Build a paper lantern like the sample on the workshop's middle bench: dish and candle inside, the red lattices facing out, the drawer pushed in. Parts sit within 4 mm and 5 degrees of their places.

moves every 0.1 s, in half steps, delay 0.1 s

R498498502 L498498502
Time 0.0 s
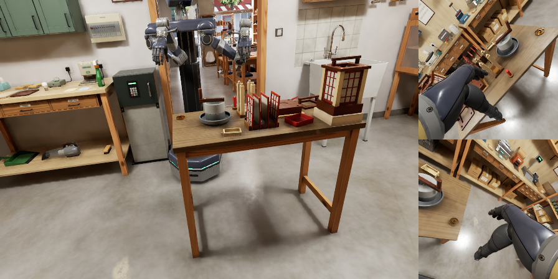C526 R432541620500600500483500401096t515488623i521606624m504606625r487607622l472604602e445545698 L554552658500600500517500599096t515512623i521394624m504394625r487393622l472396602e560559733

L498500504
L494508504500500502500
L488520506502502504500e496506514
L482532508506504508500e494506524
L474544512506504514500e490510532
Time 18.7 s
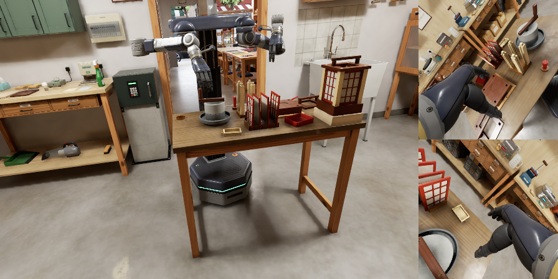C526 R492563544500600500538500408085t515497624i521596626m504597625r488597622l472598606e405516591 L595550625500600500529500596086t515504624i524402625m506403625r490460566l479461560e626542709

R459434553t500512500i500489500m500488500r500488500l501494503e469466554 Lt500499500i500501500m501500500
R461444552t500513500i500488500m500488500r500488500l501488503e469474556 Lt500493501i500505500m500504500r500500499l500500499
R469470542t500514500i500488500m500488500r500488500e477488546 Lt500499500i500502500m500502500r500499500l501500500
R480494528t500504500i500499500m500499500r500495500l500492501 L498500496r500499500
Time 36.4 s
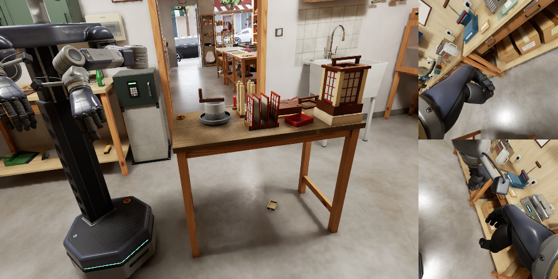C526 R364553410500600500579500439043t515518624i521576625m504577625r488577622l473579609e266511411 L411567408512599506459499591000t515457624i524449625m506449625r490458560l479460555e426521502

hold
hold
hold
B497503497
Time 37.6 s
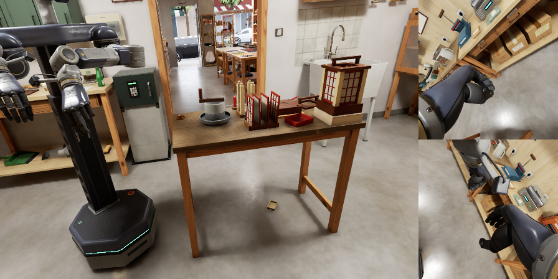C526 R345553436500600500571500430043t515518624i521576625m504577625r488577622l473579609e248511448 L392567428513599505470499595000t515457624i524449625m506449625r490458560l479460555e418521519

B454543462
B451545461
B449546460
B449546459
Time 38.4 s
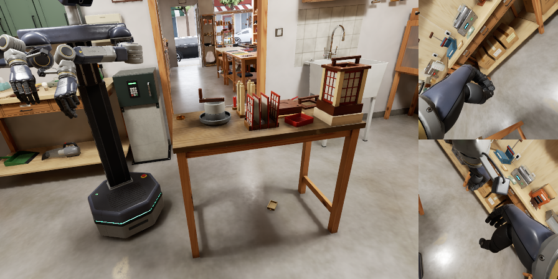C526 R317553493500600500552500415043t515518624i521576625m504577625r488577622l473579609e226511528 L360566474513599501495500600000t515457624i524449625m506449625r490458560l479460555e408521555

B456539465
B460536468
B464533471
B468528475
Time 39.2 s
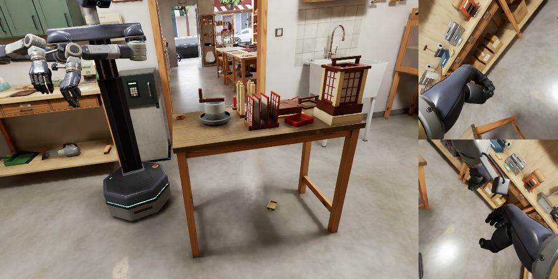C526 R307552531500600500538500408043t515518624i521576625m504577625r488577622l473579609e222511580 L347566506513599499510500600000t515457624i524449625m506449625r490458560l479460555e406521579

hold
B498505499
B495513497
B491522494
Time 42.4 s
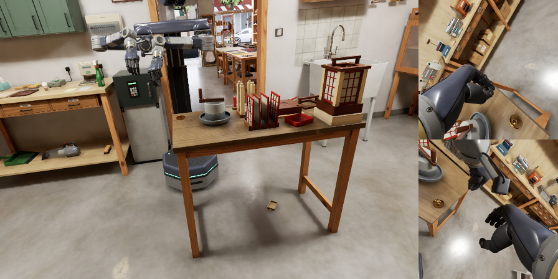C526 R396552615500600500520500402043t515518624i521576625m504577625r488577622l473579609e322511678 L430566582513599497529500596000t515457624i524449625m506449625r490458560l479460555e503521643

B509561493
B509564493
B510566493
B510567493
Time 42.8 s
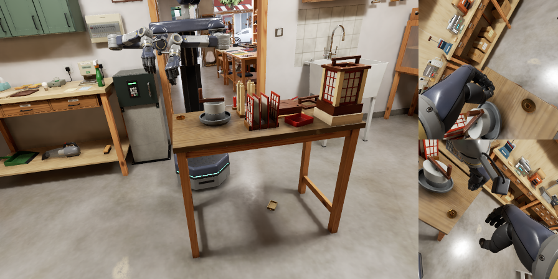C526 R421553617500600500517500402043t515518624i521576625m504577625r488577622l473579609e349511683 L455566584513599496531499595000t515457624i524449625m506449625r490458560l479460555e529521643

B510567493
B509565493
B509562493
B508558494
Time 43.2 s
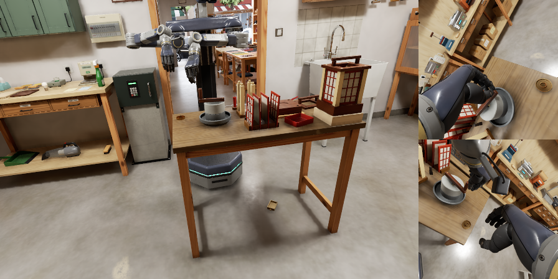C526 R448553619500600500515500401043t515518624i521576625m504577625r488577622l473579609e377511687 L481566585513599496533500594000t515457624i524449625m506449625r490458560l479460555e556521642

B507553494
B507546495
B506539496
B504531497
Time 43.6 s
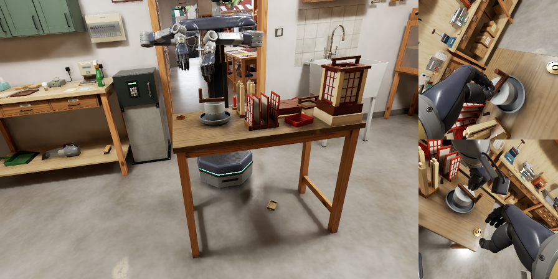C526 R468552620500600500514500401043t515518624i521576625m504577625r488577622l473579609e398511689 L500566586512599496535500594000t515457624i524449625m506449625r490458560l479460555e576521642

B503523497
B502514498
hold
hold
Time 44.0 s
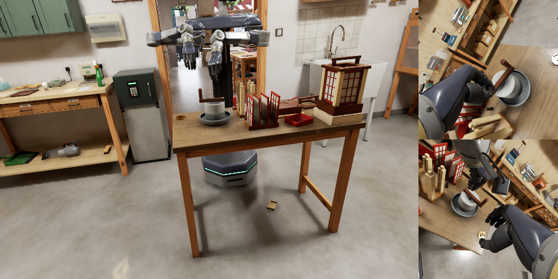C526 R475552621500600500513500401043t515518624i521576625m504577625r488577622l473579609e404511690 L507566586512599496535500594000t515457624i524449625m506449625r490458560l479460555e582521642

R496500504500498500500 L498498506 B500500500
R504504514500486500500 L516496522500504500500t500501501i500497501m501496501r500500501
R514508526500470500500 L539494543500508502500t500520503i502483503m501484502r500500502l500500502
R518510538498458500500 L563494569502512504500t501533502i502466502m501466502l500500503
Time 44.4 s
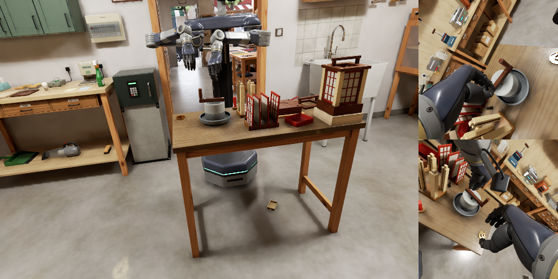C526 R474554623500600500524500403043t515518624i521576625m504577625r488577622l473579609e404514693 L509566590512599495538500592002t515461625i524444626m506444626r490458561l479460555e589522642

R515514544498450500500 L573494589504516504500t500538500i500467500m500464500r500500502l500500502e600508517
R513516546500448500500 L577498597504518504500t500527498i498478498r500500502l500500502e606508527
R511516546500446500500 L577506597504520504500i498487498m499487498e604516537
R513516546500446500500 L577516597504520504500r500500502e601524547
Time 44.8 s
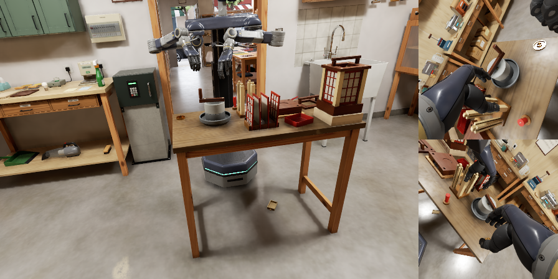C526 R477557633500600500559499420043t515518624i521576625m504577625r488577622l473579609e403526702 L525566610508600496550500587075t515499625i524410626m506408626r490458564l478460558e612525648

R513518546500446500500 L579524597504520504500l500501501
R513518546500446502500e504532514 L579532595504518504500r500501501
R513516544500446502500 L577542593504518502500r500501501
R513516544500448500500 L573550589504518502500
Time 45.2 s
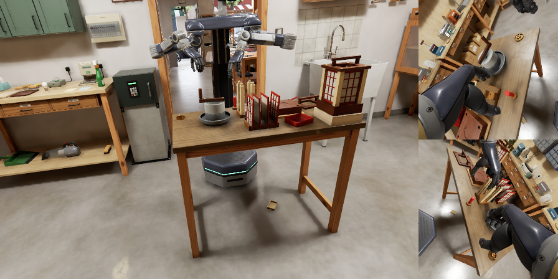C526 R480561642500600500587500450043t515518624i521576625m504577625r488577622l473579609e404534705 L542573631505600496562500579080t515501625i523406626m506406626r490459565l478461559e634533664

R513516544500448500500 L569558587504516502500l501500500e579536607
R510512538500456500500 L567564583504516502500e572530623
R508510528500468500500 L565570581504516502500e562522635
R504506514500484500500 L561570577504516504500e550508641
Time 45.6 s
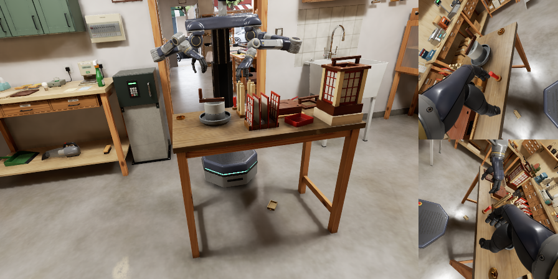C526 R482564650501600499598499480043t515518624i521576625m504577625r488577622l473579609e406539705 L556587649502600498571500571080t515501625i523406626m506406626r490460566l479461559e649540691

R502500506 L557566571504514504500e538490634
R500498502 L545552557502510502500e523476600
L531536540502506500500e511476562
L518518520
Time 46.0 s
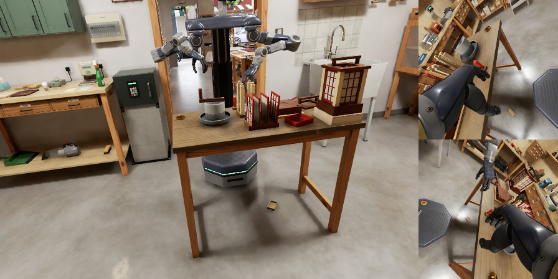C526 R483564651501600499598499482043t515518624i521576625m504577625r488577622l473579609e406539704 L566599662500600499576500564080t515501625i523406626m506406626r490460566l479461559e655537714

hold
hold
hold
L500500502
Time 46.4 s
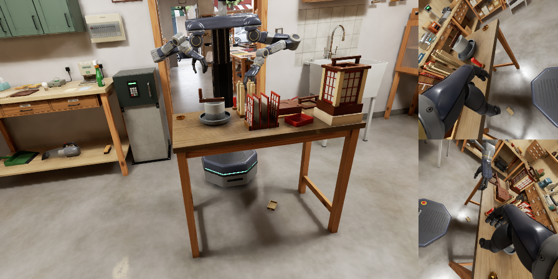C526 R483565650501600500598499482043t515518624i521576625m504577625r488577622l473579609e406539704 L567599662500600500577500564080t515501625i523406626m506406626r490460566l479461559e655536715

hold
hold
R498500504
hold
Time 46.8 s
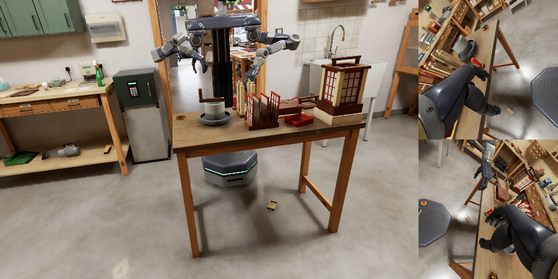C526 R482565651501600500598499482043t515518624i521576625m504577625r488577622l473579609e406539705 L567599662500600500577500564080t515501625i523406626m506406626r490460566l479461559e655536715

R500500502
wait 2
R500500502 L500500502
R500504502e498500496 L500506502e500504500
R500512502e498508496 L500512502e500512500
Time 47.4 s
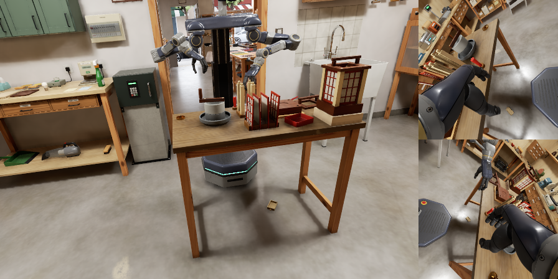C526 R482565651501600500598499482043t515518624i521576625m504577625r488577622l473579609e405539705 L567600662500600500576500564080t515501625i523406626m506406626r490460566l479461559e655537715

R500518502e500518496 L500518502e500518500
R500524502e500524498 L500524502e500524500
R500530502e500530498 L500530502e500532500
R500536504e500536498 L500536502e500538500
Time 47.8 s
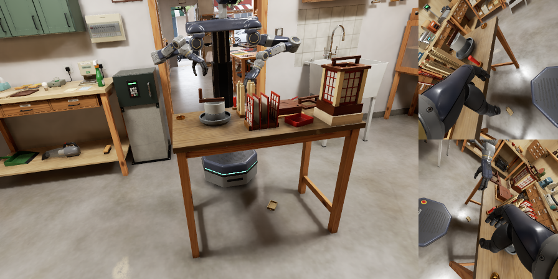C526 R482571651501600500598499482043t515518624i521576625m504577625r488577622l473579609e405544705 L567606662500600500576500564080t515501625i523406626m506406626r490460566l479461559e655542715

R500542504e500542498 L500542502e500542500
R500548502e500546498 L500548502e500546502
R500552502e502550498 L500552502e498550502
R500554502e502552500 L500554500e498550502
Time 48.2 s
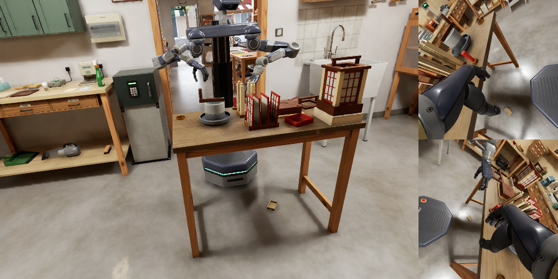C526 R482582651501600500598499482043t515518624i521576625m504577625r488577622l473579609e406555705 L567616662500600500576500564080t515501625i523406626m506406626r490460566l479461559e655553715

R500548502e502548500 L500548500e498548502
R500542502500500500500e500542498 L500542502e500542502
R500540502e500540498 L500540502e500540500
R500536502e500538498 L500536502e500538500
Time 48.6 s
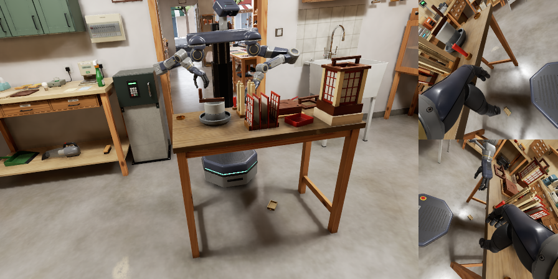C526 R482592651500600500598500482043t515518624i521576625m504577625r488577622l473579609e406565705 L567627662500600500576500564080t515501625i523406626m506406626r490460566l479461559e655563715

R500534502e500536498 L500534502e500536500
R500534502e500536498 L500534502e500536500
R500536502e500536498 L500536502e500536498
R500540502e500540498 L500540502e500540500
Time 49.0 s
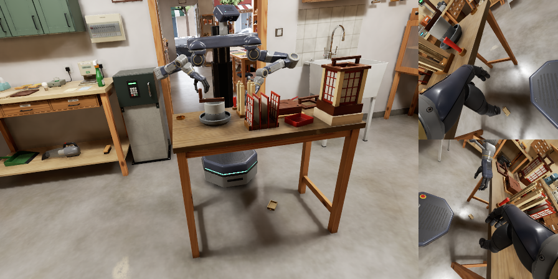C526 R482600651500600500598500482043t515518624i521576625m504577625r488577622l473579609e406573705 L567635662500600500576500564080t515501625i523406626m506406626r490460566l479461559e655571715

R500540502e500540498 L500540502e500540500
R500538502e500538498 L500538502e500540500
R500540502e500540498 L500540502e500540498
R500544502e500544500 L500544502e500544500
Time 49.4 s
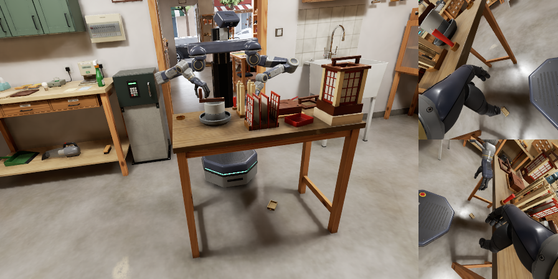C526 R482609651500600500598500482043t515518624i521576625m504577625r488577622l473579609e406582705 L567644662500600500576500564080t515501625i523406626m506406626r490460566l479461559e655580715

R500542502e500544498 L500542500e500544500
R500542502e500544498 L500542500e500544500
R500544502e500544498 L500544502e500544500
R500542502e500542498 L500542502e500542500
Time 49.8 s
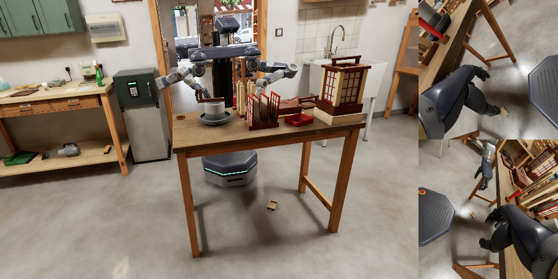C526 R482619651500600500598500482043t515518624i521576625m504577625r488577622l473579609e406592705 L567654662500600500577500564080t515501625i523406626m506406626r490460566l479461559e655590715

R500542502e500542498 L498542502e500542500
R500540502e500542498 L500540502e500542500
R500542502e500542498 L500542502e500542500
R500542502e500542498 L500544500e500542500
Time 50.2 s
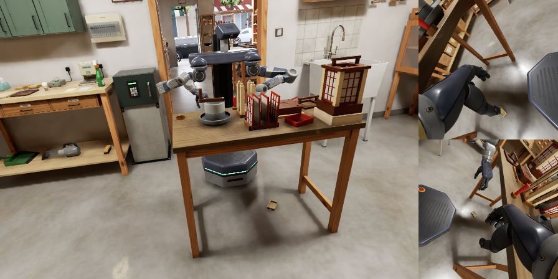C526 R482628651500600500598500482043t515518624i521576625m504577625r488577622l473579609e406601705 L567663662500600500576500564080t515501625i523406626m506406626r490460566l479461559e655599715

R500540502e500540498 L500540500e500540500
R500540502e500540498 L500540502e500540500
R500540502e500542498 L500540502e500542500
R500544502e500544498 L500542502e500544500
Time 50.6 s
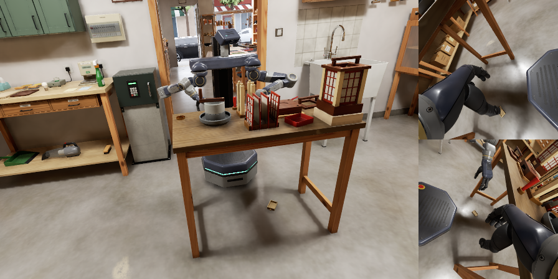C526 R482638651500600500598500482043t515518624i521576625m504577625r488577622l473579609e406611705 L567672662500600500576500564080t515501625i523406626m506406626r490460566l479461559e655609715

R500542500e500542498 L500542502e500542500
R500542500e500542498 L500542502e500542500
R500542502e500542498 L500542500e500542500
R500542502e500544500 L500544500e500544500
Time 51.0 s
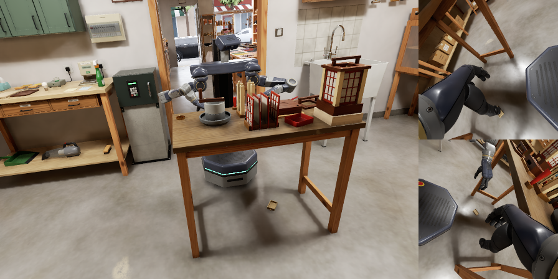C526 R482647651500600500598500482043t515518624i521576625m504577625r488577622l473579609e406620705 L567682662500600500576500564080t515501625i523406626m506406626r490460566l479461559e655618715

R500540502e500542498 L500540500e500542500
R500540502e500542498 L500540502e500540500
R500542502e500542500 L500542502e500542500
R500540502e500540498 L500540502e500542500
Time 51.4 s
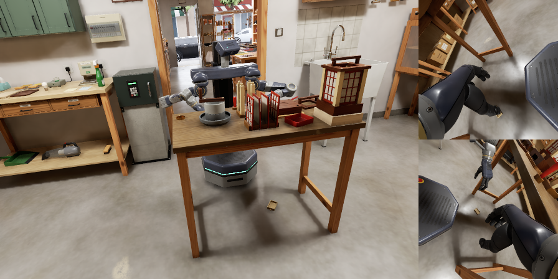C526 R482657651500600500598500482043t515518624i521576625m504577625r488577622l473579609e406630705 L567691662500600500577500564080t515501625i523406626m506406626r490460566l479461559e655628715

R500534502e498538496 L500536500e502538498
R500528500e498534494 L500528500e502532498
R500524500e498526496 L500522502e500526500
R500518502e500516498 L500516502e500516500
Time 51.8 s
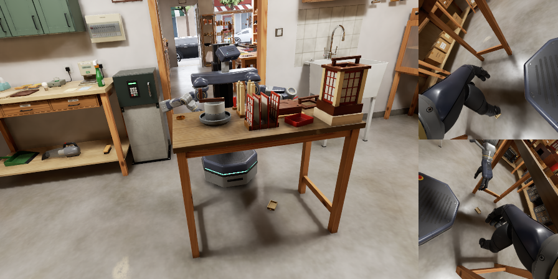C526 R482663651500600500598500482043t515518624i521576625m504577625r488577622l473579609e405637704 L567698662500600500577500564080t515501625i523406626m506406626r490460566l479461559e655635715

R500510502e500510500 L500510500e500510500
L500506500
hold
hold
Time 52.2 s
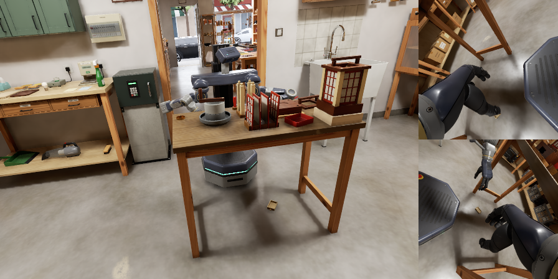C526 R482665651500600500598500482043t515518624i521576625m504577625r488577622l473579609e405638704 L567699662500600500576500564080t515501625i523406626m506406626r490460566l479461559e655636715

hold
R500504502 L500502502
R500512502e500512498 L500510502e500510500
R500522502e500522498 L500522500e500522500
R500532500e500532498 L500532500e500532500
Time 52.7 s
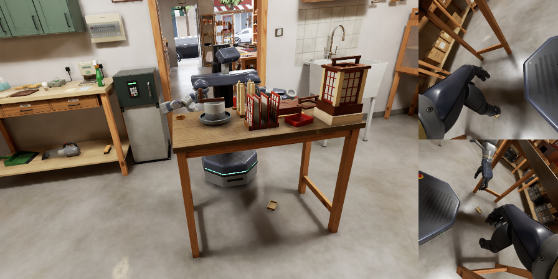C526 R482667651500600500598500482043t515518624i521576625m504577625r488577622l473579609e405641704 L567702662500600500576500564080t515501625i523406626m506406626r490460566l479461559e655639715

R500540500e500540500 L500542502e500540502
R500550502e502548502 L500552502e498548502
R500548502e502546502 L500548500e498546502
R500538502e500540500 L500538500e500538500
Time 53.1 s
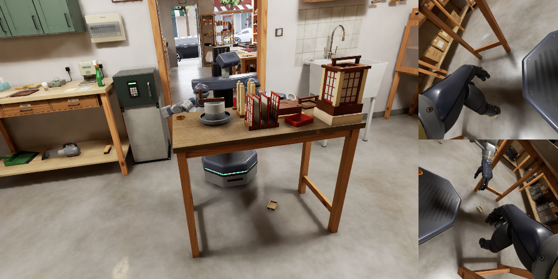C526 R482678651500600500598500482043t515518624i521576625m504577625r488577622l473579609e406651705 L567712662500600500576500564080t515501625i523406626m506406626r490460566l479461559e655649715

R500536502e500538498 L500536502e500536500
R500538502e500538498 L500538502e500540500
R500540500e500540498 L500540502e500542500
R500542500e500542498 L500542500e500542500
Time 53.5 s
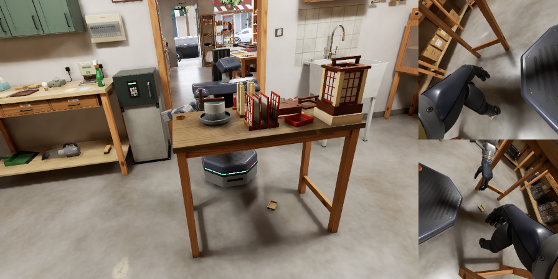C526 R482686651500600500598500482043t515518624i521576625m504577625r488577622l473579609e406659705 L567721662500600500576500564080t515501625i523406626m506406626r490460566l479461559e655657715

R500542502e500542500 L500542500e500542500
R500542502e500542500 L498542502e500542500
R500538502e500540498 L498538502e500540500
R500536500e500538498 L500536500e500538500
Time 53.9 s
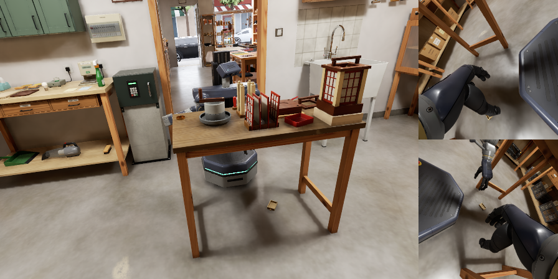C526 R482696651500600500598500482043t515518624i521576625m504577625r488577622l473579609e406669705 L567730662500600500576500564080t515501625i523406626m506406626r490460566l479461559e655667715

R500538500e500538498 L500538500e500538500
R500538502e500538498 L500538500e500538500
R500538502e500538500 L500538500e500538500
R500536502e500536500 L500536502e500536500
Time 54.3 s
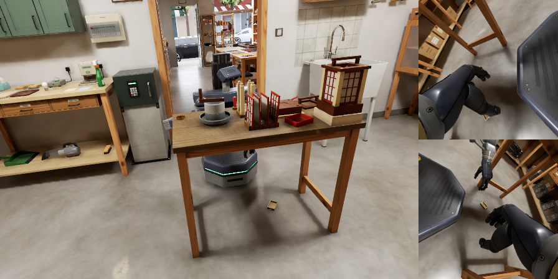C526 R482704651500600500598500482043t515518624i521576625m504577625r488577622l473579609e406677705 L567739662500600500576500564080t515501625i523406626m506406626r490460566l479461559e655675715

R500536500e500536498 L500536502e500536500
R500536500e500538498 L500536500e500536500
R500532500e500534498 L500532500e500534500
R500522502e498526496 L500524500e502528500
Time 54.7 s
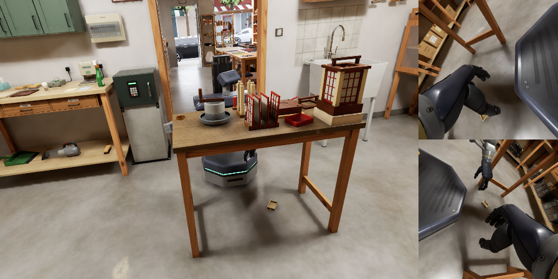C526 R482712651500600500598500482043t515518624i521576625m504577625r488577622l473579609e406685705 L567747662500600500576500564080t515501625i523406626m506406626r490460566l479461559e655683715

R500512502e496516496 Le502516498
L500502502
hold
hold
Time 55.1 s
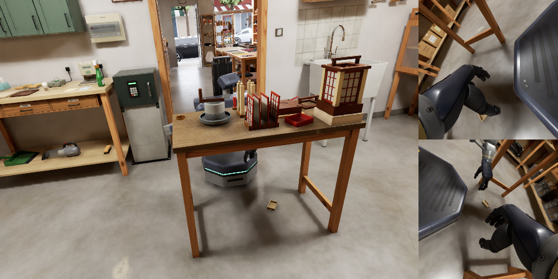C526 R482713651500600500598500482043t515518624i521576625m504577625r488577622l473579609e405687704 L567748662500600500577500564080t515501625i523406626m506406626r490460566l479461559e655685715

hold
L502504498500498500500
L508514484498484500500
L514528468498466500500
L521540454500448500500
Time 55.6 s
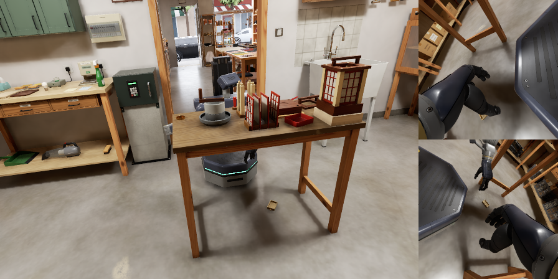C526 R482713651500600500598500482043t515518624i521576625m504577625r488577622l473579609e405687704 L568750660500600500571500571080t515501625i523406626m506406626r490460566l479461559e653692718

L529548444500436498500
L529550440498434498500
L529552440498434498500
L529552440498432498500
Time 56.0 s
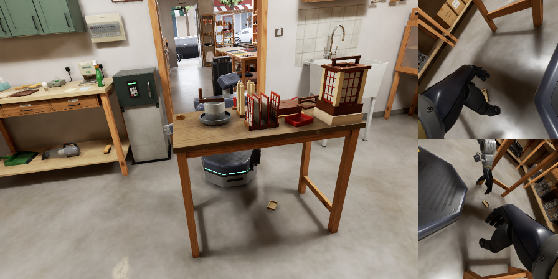C526 R482713651500600500598500482043t515518624i521576625m504577625r488577622l473579609e405687704 L574761648501600500531500595080t515501625i523406626m506406626r490460566l479461559e640715724

L531552438498432496500
L531550438498432496500
L529550438500434498500
L527546444500438498500
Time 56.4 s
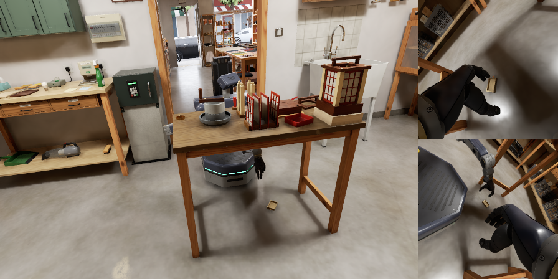C526 R482713651500600500598500482043t515518624i521576625m504577625r488577622l473579609e405687704 L581772634502600501480500598080t515501625i523406626m506406626r490460566l479461559e619733721

L523542450500444498500
L523542454500450498500e418530467
L521544458500458498500e473508448
L521542458500462498500e507494434
